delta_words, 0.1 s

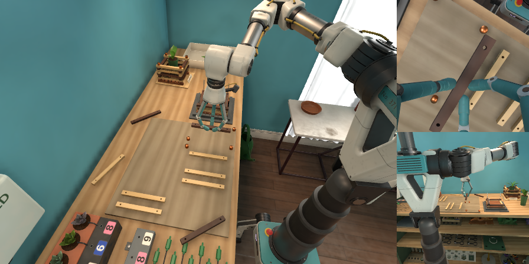R 69 594 614, 0 100 1, -17 1 -99, 17, tips 0 -17 199, 11 8 198, -12 9 198. Base. Camera 721, 2 71 70, 100 -3 0

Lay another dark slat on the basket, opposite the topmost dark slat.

R right 9 up 21 away 64 tipaway 1 tipright 1 close 15t500505498i497496499m502497499 B500500500
